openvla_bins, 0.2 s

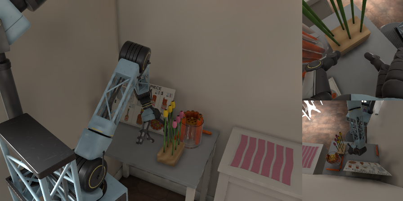R 46 210 1560, 36 93 -3, -88 33 -35, 71, tips 0 -48 176, 30 124 157, 0 47 178, -30 125 157. Base. Camera 1806, 2 -86 -51

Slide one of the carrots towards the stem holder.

141 128 137 86 118 110 156 128 122 128 128 128 128 128 134 128 128 128 128 128 128 128
